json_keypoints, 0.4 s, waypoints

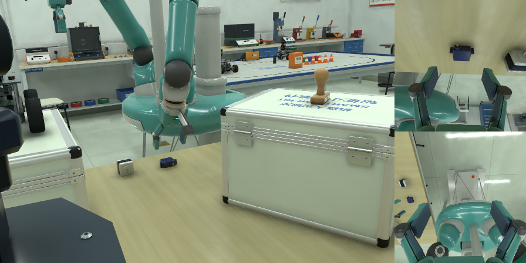R 433 70 408, 0 0 -100, 0 -100 0, 96. L 214 450 82, 0 -41 -91, 100 0 0, 74. Camera 573 1409 420, -41 -87 -29, -90 44 -5
{"right": {"points": [433.5, 69.6, 527.8, 433.4, 127.7, 407.8, 433.4, 11.7, 407.8]}, "left": {"points": [214.4, 499.6, 191.3, 260.9, 450.1, 81.9, 167.3, 450.0, 82.2]}}

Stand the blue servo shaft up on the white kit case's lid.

{"right": {"points": [433.3, 69.5, 527.8, 433.3, 127.5, 407.9, 433.3, 11.5, 407.8]}, "left": {"points": [216.7, 482.7, 129.3, 263.6, 432.4, 20.4, 170.0, 432.4, 20.3]}}
